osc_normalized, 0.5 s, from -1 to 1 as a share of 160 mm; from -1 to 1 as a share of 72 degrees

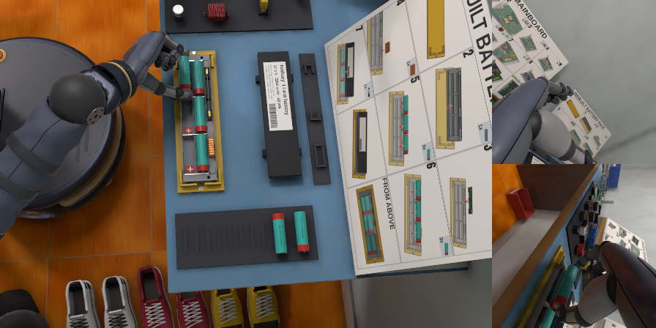R 495 -155 44, 76 4 -64, -5 100 0, 40, tips 15 10 125, 16 84 126, 6 45 63, -10 43 56, -22 41 51. L 503 59 348, 46 -89 7, -89 -45 3, 96, tips 15 12 123, 21 -106 124, 4 -106 125, -13 -107 122, -28 -104 102. Base. Camera 538 -544 808, 7 28 -96, 100 -3 7

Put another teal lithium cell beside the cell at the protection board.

[0.009, -0.001, -0.074, 0.000, 0.000, 0.000, 0.49, 0.000, 0.000, 0.000, 0.000, 0.000, 0.000, 0.000, 0.000, 0.000, 0.000, 0.000, 0.000, 0.000, 0.000, 0.000, 0.000, 0.000, 0.000, 0.000, 0.000, 0.000, -1.00, 0.000, 0.000, 0.000, 0.000, 0.000, 0.000, 0.000, 0.000, 0.000, 0.000, 0.000, 0.000, 0.000, 0.000, 0.000, 0.000, 0.000, 0.000]
